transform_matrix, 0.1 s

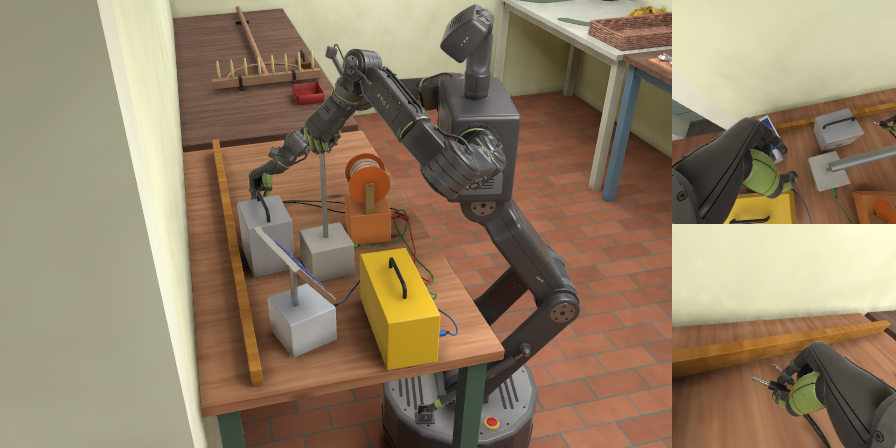R 637 -146 877, 15 34 -93, 89 -45 -2, 2, tips 15 33 125, 16 56 126, 7 45 63, -10 42 56, -22 42 50. L 403 244 1245, -5 -42 -91, -86 -45 26, 16, tips 15 -25 124, 15 -69 125, 7 -43 74, -10 -41 66, -21 -39 59. Base. Camera 331 1621 1891, 3 -85 -53, -100 -2 -3
right matrix: 0.421 0.894 0.153 0.637 0.829 -0.448 0.336 -0.146 0.369 -0.015 -0.929 0.877; gripper: 0.002; thumb: 0.015 0.033 0.125; index: 0.016 0.056 0.126; middle: 0.007 0.045 0.063; ring: -0.010 0.042 0.056; little: -0.022 0.042 0.050
left matrix: 0.512 -0.857 -0.055 0.403 -0.792 -0.447 -0.416 0.244 0.332 0.256 -0.908 1.245; gripper: 0.016; thumb: 0.015 -0.025 0.124; index: 0.015 -0.069 0.125; middle: 0.007 -0.043 0.074; ring: -0.010 -0.041 0.066; little: -0.021 -0.039 0.059
base: 0.000 0.000 0.000

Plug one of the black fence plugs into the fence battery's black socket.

right matrix: 0.509 0.857 0.085 0.614 0.781 -0.501 0.373 -0.140 0.362 -0.124 -0.924 0.887; gripper: 0.000; thumb: 0.017 0.045 0.121; index: 0.018 0.045 0.121; ring: -0.011 0.042 0.056; little: -0.021 0.042 0.050
left matrix: 0.410 -0.907 -0.093 0.418 -0.856 -0.348 -0.383 0.234 0.315 0.236 -0.919 1.229; thumb: 0.015 -0.025 0.125; middle: 0.007 -0.043 0.073; ring: -0.010 -0.041 0.065
